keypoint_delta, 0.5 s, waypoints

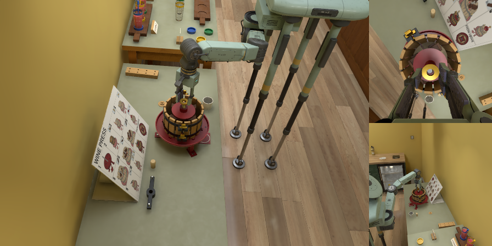R 60 922 965, -4 100 -6, -85 0 52, 38. Base. Camera 1180, 5 74 67, 100 -6 0

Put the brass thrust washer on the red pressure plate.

R500520499491500505507500496 B500500500
